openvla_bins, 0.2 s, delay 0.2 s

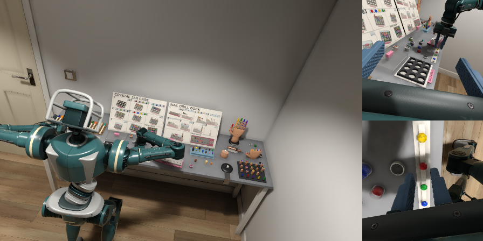R -285 241 1738, -16 76 63, 9 64 -76, 25. L -689 51 1654, 97 1 22, 17 63 -75, 110. Base. Camera 1369, 16 -76 -63

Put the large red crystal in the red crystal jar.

128 128 128 127 129 129 57 128 128 128 128 128 128 255 128 128 128
